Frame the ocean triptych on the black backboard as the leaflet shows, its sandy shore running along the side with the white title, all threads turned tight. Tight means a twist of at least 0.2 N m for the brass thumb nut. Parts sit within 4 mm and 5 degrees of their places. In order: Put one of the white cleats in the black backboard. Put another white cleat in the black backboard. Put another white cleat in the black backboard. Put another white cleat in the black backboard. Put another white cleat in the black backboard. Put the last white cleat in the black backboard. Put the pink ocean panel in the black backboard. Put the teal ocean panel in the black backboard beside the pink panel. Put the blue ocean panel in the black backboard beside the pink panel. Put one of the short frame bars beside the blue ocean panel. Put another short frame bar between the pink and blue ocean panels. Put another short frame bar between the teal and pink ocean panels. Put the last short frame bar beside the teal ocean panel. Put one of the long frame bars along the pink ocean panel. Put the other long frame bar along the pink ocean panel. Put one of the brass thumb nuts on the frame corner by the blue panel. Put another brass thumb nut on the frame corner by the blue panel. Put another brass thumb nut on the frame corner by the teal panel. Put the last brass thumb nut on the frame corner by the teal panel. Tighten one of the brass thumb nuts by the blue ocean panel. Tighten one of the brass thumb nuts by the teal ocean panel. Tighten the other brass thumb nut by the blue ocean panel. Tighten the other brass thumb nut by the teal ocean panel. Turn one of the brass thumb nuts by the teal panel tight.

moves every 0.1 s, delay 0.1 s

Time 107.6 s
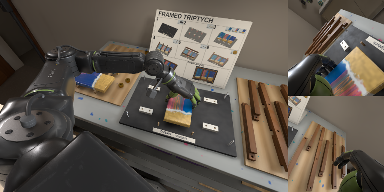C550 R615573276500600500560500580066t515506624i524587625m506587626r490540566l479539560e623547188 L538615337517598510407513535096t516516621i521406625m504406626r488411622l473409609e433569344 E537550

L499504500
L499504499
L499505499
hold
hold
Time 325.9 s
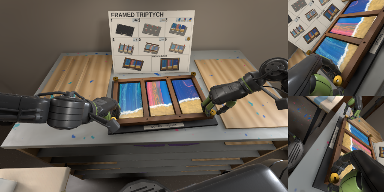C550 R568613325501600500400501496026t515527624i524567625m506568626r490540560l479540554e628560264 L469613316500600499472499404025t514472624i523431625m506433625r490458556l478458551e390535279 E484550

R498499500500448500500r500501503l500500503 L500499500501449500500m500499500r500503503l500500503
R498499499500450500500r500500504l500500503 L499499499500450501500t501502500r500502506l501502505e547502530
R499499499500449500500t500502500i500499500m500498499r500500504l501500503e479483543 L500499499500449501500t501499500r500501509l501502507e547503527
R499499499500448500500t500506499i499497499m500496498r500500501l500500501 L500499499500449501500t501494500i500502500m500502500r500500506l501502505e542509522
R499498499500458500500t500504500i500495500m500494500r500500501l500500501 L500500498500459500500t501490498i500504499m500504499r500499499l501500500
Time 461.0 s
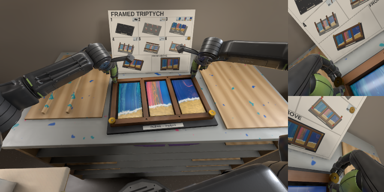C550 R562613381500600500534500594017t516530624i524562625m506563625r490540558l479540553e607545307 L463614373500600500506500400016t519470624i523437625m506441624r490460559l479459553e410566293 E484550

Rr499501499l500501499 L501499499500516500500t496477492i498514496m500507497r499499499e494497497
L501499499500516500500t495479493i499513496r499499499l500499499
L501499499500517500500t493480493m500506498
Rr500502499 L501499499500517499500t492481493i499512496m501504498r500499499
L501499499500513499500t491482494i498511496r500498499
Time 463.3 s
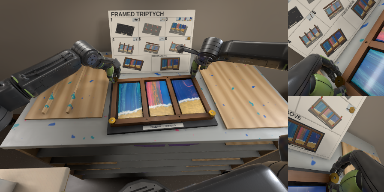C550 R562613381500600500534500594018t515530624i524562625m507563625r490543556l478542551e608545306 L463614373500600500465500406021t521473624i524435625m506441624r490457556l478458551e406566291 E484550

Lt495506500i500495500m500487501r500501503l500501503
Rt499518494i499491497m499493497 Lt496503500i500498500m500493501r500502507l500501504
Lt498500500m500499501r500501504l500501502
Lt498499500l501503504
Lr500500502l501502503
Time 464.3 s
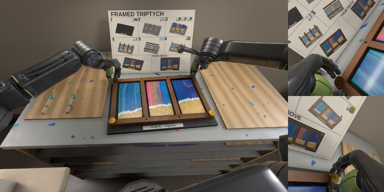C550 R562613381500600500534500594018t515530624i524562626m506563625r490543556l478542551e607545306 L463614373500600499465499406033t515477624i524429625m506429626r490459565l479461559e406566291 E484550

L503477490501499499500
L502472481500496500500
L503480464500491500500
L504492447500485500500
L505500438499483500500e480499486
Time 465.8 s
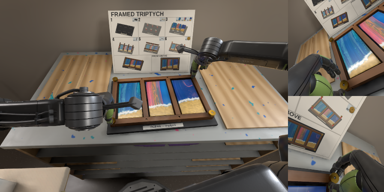C550 R561613382500600500534500594018t515530624i524562626m506563625r490543556l478542551e607545307 L469605316500600501518501402033t515477624i524429625m506429626r490460566l479461559e397565286 E484550

L499499499
Ri498490497
hold
L499504499m500501500
L498513499
L498517499t500497500i500502500m500502500
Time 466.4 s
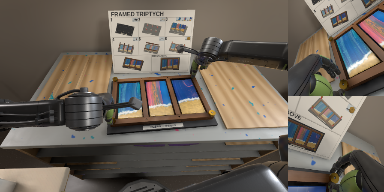C550 R562613382500600500534500594018t515530624i524562626m506563625r490543556l478542551e607545307 L469607316500600500519500402033t515477624i524429625m506429626r490460566l479461559e397565286 E484550

L498515499t501493499i499504499m500504499r500499498l500499498
L499510499t500498500i500501500m500502500r500499500l500499500
L500506499t501495499i500503500m500504499r500500499l500499500
L500503499t500502500i500500501m500499500r500500501l500500501
Lt500502501
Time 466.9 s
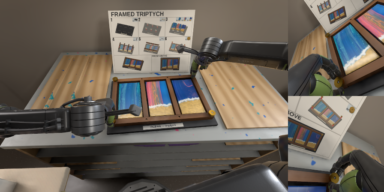C550 R562613382500600500534500594018t515530624i524562626m506563625r490543556l478542551e607545307 L469613316500600500519500402025t515473624i524433625m506433625r490460565l478460559e397569284 E484550

Li500499500r500500501
Ll501500501
hold
Lt500493500i500505500m500504500
hold
Lt500493499i500505500m500505500
L500499499t500499499i500504500m500505500
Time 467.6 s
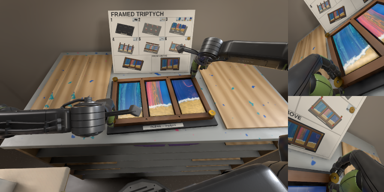C550 R562613382500600500534500594018t515530624i524562626m506563625r490543556l478542551e607545307 L469613316500600500518500402023t515472625i524435626m506434625r490460566l479461560e397570284 E484550

Lt500496499i500502500m501500500
Lt501488497i499505498m500502499r500500499l500500499
Lt502479494i499508497m500505497r500500497l500500497
Lt502476492i498510496m499508496
Lr500500497l501500497
Lt503479493m500507497r500500497l501499498
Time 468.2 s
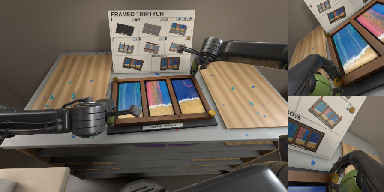C550 R562613382500600500534500594018t515530624i524562626m506563625r490543556l478542551e607545307 L469613316500600500519500402018t514470624i524437625m506437624r490460564l479461557e397570284 E484550

L499498500500503500500t504479493l501499498
L499498500500509500500t504478493i499511497r500500497l500500498e493493495
Rt499517495m501494498 L499498500500513500500l500500498
L500498499501515500500r500500497l500500498
L500498499501515500500
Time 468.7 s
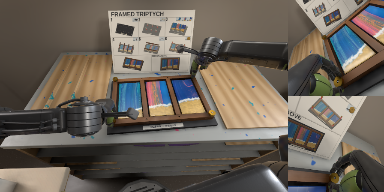C550 R562613382500600500534500594018t515530624i524562626m506563625r490543556l478542551e607545307 L469613316500600499507499400017t515470625i524437625m506438624r490460560l479460554e394568282 E484550

L501498500500515500500t500480493i498510496m500505498r500499498l500499498
L501499500500515500500t499481494i498510497m500504499
L501499499500515500500t498482494m500503499
L501498499500516499500t497482494m500502499r499499499l500499499
L502499499500516499500t496483494
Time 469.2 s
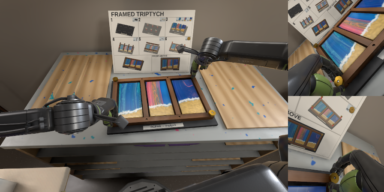C550 R562613382500600500534500594018t515530624i524562626m507563625r490543556l478542551e608545307 L468613316500600500480500402017t519469625i523436626m506440624r491459557l479459552e388566277 E484550

Rt499516495m499494498 L502499499500513500500r499499499
L501498499500509500500t495484495r500499499
L501498499500507500500e496495497
L501499499501506500500
L501499499501505500500t494484495r500499500
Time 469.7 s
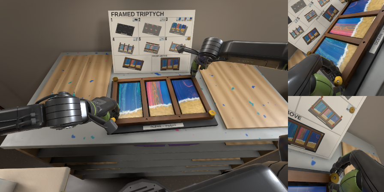C550 R562613382500600500534500594018t515530624i524562626m506563625r490543556l478542551e608545307 L469613316500600500461500408016t519469624i524437626m506439624r490458556l478458551e384565273 E484550

L501498499500505499500
L501498499500504499500
L501498499500503500500t492484495m501501500
hold
hold
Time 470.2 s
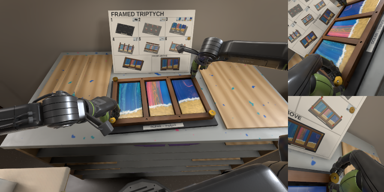C550 R562613382500600500534500594018t515530624i524562626m506563625r490543556l478542551e608545307 L469613316500600500455500411016t518469625i524437626m506439624r490457556l478458551e383564272 E484550

Lt495488496i499507498
L501499499t499496499i500502500m500501500
Lt501501500i500499500m500499500
Lt501503500i500497500m500497500
Lt500504500i500495500m500494500
Lt498507499i500493499m500491500r500502503l501502502
Lt498505500i500496500m501492501r500503504l500501503
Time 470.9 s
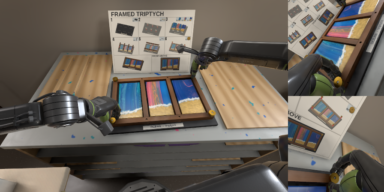C550 R562613382500600500534500594018t515530624i524562626m506563625r490543556l478542551e607545307 L469613316500600500454500411023t518473625i524434626m506436624r490457556l478458551e383564272 E484550

Lt498502500m501497501r500502506l501502506
Ll500501505
Lt499499500m500501500r500500503l500501502
Lr500500502l500500502
Lr500500502
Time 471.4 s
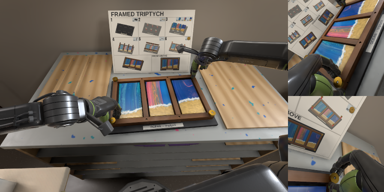C550 R562613382500600500534500594018t515530624i524562626m506563625r490543556l478542551e607545307 L469613316500600500454500411032t515477625i524430626m506430625r490460563l478461557e383564272 E484550

Lr500500502
Rt500516496 Lt500494500i500507500m500505500r500500502l500500502
L499499499
L498499498t500494500i500507500m500505500
Lt500495500i500505500m500505500
Rt500515496i498491497 L499499499500501500500t500495500i499502499m500505500
Rt500514496m500495498 L500499499500507500500t500494498i499506498m500503499
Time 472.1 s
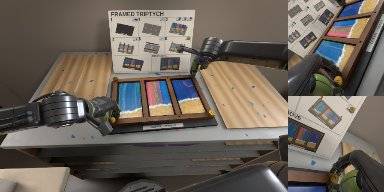C550 R562613382500600500534500594018t515530625i524562626m506563625r490543556l478542551e607545307 L468613316500600500454500411021t516471625i525436626m506435626r490460566l478461560e383564272 E484550

Rt500513496 L500499499500513500500t501485495i498510497m500506497r500500497l501500498
Ri498492497 L499499499500515500500t501486495
L500499498500516500500t500486496r500500497l501500497
L500499498500516500500t498487496r500500497l501500497
Rt500515495i499491497 L500499498500516500500t497486496i499510497m500506498e496491497
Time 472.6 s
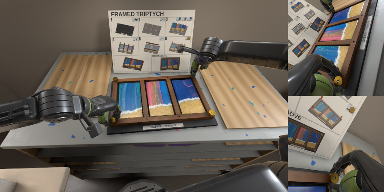C550 R562613382500600500534500594018t515530625i523562625m507563625r490543556l478542551e607545307 L469613316500600500436500423018t518469624i524437626m506437625r490460563l479461558e381562270 E484550

Rt501517495i499490497m500494498 L500499499500516500500t497484495i499511497r500500497l500500498
L500499498500516500500t496482494i498512496m499507497r500500497l500500498
Rt500518495 L500498498500510500500t495483495m500506498l500500498
Rm500493497 Li498511497m500505498r500499497l500499498
Rt500517495 Lt494484495l500499498
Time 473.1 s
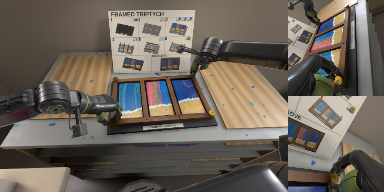C550 R562613382500600500534500594018t515530624i524562625m507563625r490543556l478542551e607545307 L469613315500600500418500442017t519469624i524437626m506438625r490460559l479460554e380560269 E484550

hold
Rt500516495m499494498 L500499498500502500500t493486496i499510497m500504499r499499499l500499499
L500499498500509500500t492487496l500499499
L500499498500514500500m500503499r500499499
L500499498500511500500t492488496i499509497r500498499
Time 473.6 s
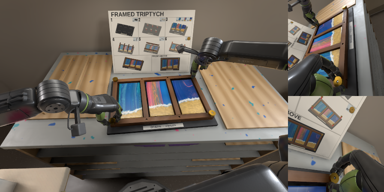C550 R562613381500600500534500594018t515530624i524562625m506563625r490543556l478542551e607545307 L469613315500600500415500447018t518470625i524436626m506438625r490459557l478459552e380560269 E484550

Lt494489496
Lt497490497
hold
L500499499500501500500t498488496m501504498
Rt500515496i498491497 L500499499500508500500
L500499498500514500500t499488496
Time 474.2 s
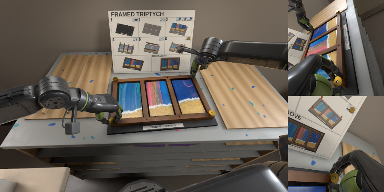C550 R562613381500600500534500594018t515530624i524562625m506563625r490543556l478542551e607545307 L469613315500600500410500455017t514469624i525437626m505438625r490457556l478458551e381560269 E484550

L500499498500511500500t498487496i498510497
Lt498486496m500504498
Lt497485495i498511497m500505498
hold
Rt499510497i499493498m500496499 L500499498500502500500
L500499498500508500500
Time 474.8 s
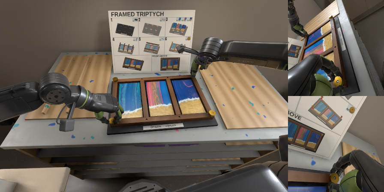C550 R562613381500600500534500594018t515530625i523562625m506563625r490543556l478542551e608545307 L469613315500600500405500468016t515469624i525437626m505438624r490457556l478458551e381560270 E484550

Rt499512497 L500499497500514500500
Rt499511497 L500499497500511500500
Rt499513496m500495498
R500499498t500515496i499492498 L501499497
Rt500516495i499491497m500494497 Lt495486496m501503499
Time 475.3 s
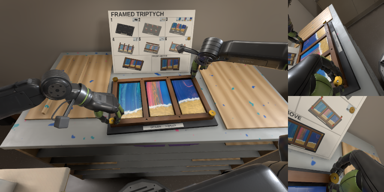C550 R562613381500600500534500594018t515530624i524562626m506563625r490543556l478542551e608545306 L469613315500600500402500481016t517469624i525437626m505439624r490457556l478458551e382561271 E484550

Rt500516495 L500499498500500500500
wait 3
L500499499500500500500
hold
hold
Lt494486496
Lt495487496i498510497
Rt500517495i498490497m500493498 Lt497494498i499505498m501501499
Lt500500499i500499500m500499500
Lt500502500i500498500m500497500
Rm499493497 Lt500504500i500496500m500495500
Lt499507500i500491499m500492500r500502502l500501501
Lt498507500i499493499m501492500r500501504l501503503
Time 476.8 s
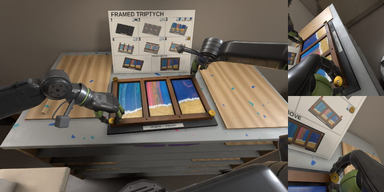C550 R562613381500600500534500594018t515530624i524562626m507563625r490543556l478542551e607545307 L469613316500600499402500480022t517472624i525435626m505436625r490457556l478458551e382561271 E484550

Lt499504500i499497500m501496501r500502507l501502505
Lt499501500r500501506l500501503
Lr500500504l500500502
Lr500500502l500500502
Lt500499500r500500502
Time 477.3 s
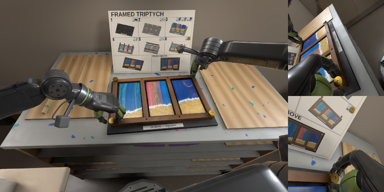C550 R562613381500600500534500594018t515530624i524562626m506563625r490543556l478542551e607545307 L469613316500600499402500480033t515477624i524429626m506429626r490459563l478461556e382561272 E484550

hold
Rt500515496 Lr500500502l501500502
Rt500507498i499495499m500497499 L500495498r500501501
Rt500499500i500501500m500501500 L500490497500501500500t500501500
R500495499t500498500i500503500m500502500 L496480497500499500500l500500501
R500490499t500496500i500504500m500504500 L490470498500494500500
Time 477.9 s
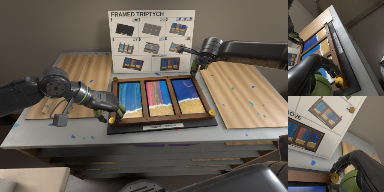C550 R562613381500600500534500594020t515529624i524563626m506564625r490543556l478542551e607545307 L469611315500600499402500481033t515477624i524429626m506429626r490460566l479461559e382561272 E484550

R498479497500499500500t500493500i500508500m500507500r500498502l500499502 L479466499500484500500
R495469494500497500500m500505500r500499504l501498503 L465470498500474500500
R488464486500493500500t500497500i500504500r500498507l501498505 L457475498500469500500
R479462476500487500500l500499503 L455477499500467500500e481485461
R473463470500482500500r500500504 L456478499500467500500e485486463
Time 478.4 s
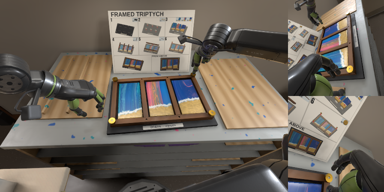C550 R558599378500600500526500596034t515522625i524571626m506570625r490541561l479540555e609543304 L453595315500600500418500443034t515478624i524429626m506429626r490460566l479461559e374553258 E484550

R471464467500480500500r500500502l500500502 L456479499500467500500e488487464
R471466465500480500500r500500502 L457479499500467500500e491490468
R471465465499480500500r500500502 L456479500500467500500
R474469469499482500500r500500502l500500502 L456479500500467500500
R477474474499485500500r500499501 L456478500500467500500
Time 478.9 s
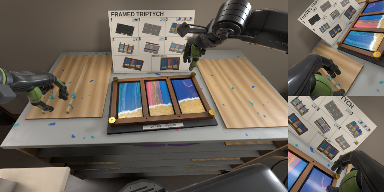C550 R543580360500600500490500600034t515522625i524571626m506570625r490541565l478539558e613538300 L428584316501600500467500406034t515478624i524429626m506429626r490460566l479461559e367546240 E484550

R482480480500488500500r500499501 L459479500500469501500
R487484485500491500500l501500501 L461480500500471501500
R493490490499495501500 L468484499500475500500
R497496495499498501500 L475487499499480500500
Re500497499 L485491499499488501500
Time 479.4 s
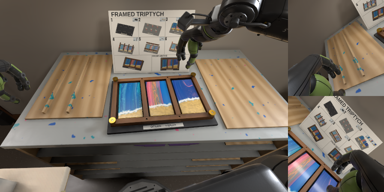C550 R536572352500600500474500596034t515522625i524571626m506570625r490540566l479539560e612535299 L408574316501600501520500402034t515478624i524429626m506429626r490460566l479461559e367544233 E484550

L495496500500495501500
hold
hold
hold
hold
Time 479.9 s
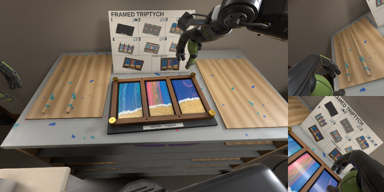C550 R535572352500600500473500596034t515522625i524571626m506570625r490540566l479539560e612535299 L405573316500600500528500404034t515478624i524429626m506429626r490460566l479461559e367544233 E484550

R501498499
hold
R501499499
hold
hold
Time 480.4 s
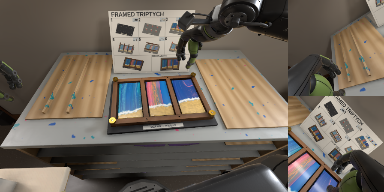C550 R536572352499600500473500596034t515522625i524571626m506570625r490540566l479539560e612535299 L405573316500600500527500404034t515478624i524429626m506429626r490460566l479461559e367544233 E484550

done
